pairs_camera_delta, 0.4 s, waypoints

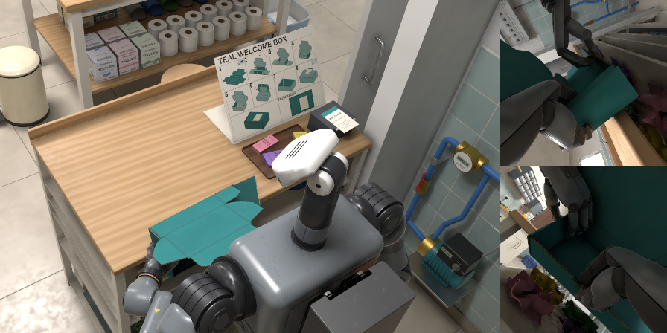R -127 253 1640, -57 -9 82, -44 -81 -39, 0, tips 17 40 123, 24 55 124, 6 52 124, -13 48 120. L -257 215 1555, -45 -46 77, -89 32 -32, 14, tips 18 -38 120, 25 -68 124, 6 -69 124, -15 -70 121. Base. Camera 1357, 10 -68 -73

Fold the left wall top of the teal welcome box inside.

R: position x=-1 y=-2 z=+2 rotation rx=-0.4 ry=+0.2 rz=+0.0 thumb thumb_x=+6 thumb_y=+37 thumb_z=-21 index index_x=-2 index_y=-20 index_z=-10 middle middle_x=+0 middle_y=-11 middle_z=-6 ring ring_x=+0 ring_y=-3 ring_z=-1 | L: position x=+0 y=+0 z=+0 rotation rx=-0.1 ry=+0.1 rz=+0.1 grip=-14 thumb thumb_x=+1 thumb_y=-9 thumb_z=-2 index index_x=-1 index_y=+10 index_z=-2 middle middle_x=+0 middle_y=+4 middle_z=-1 ring ring_x=+0 ring_y=+4 ring_z=-1 | base forward=+0 left=+0 turn_left=+0.0
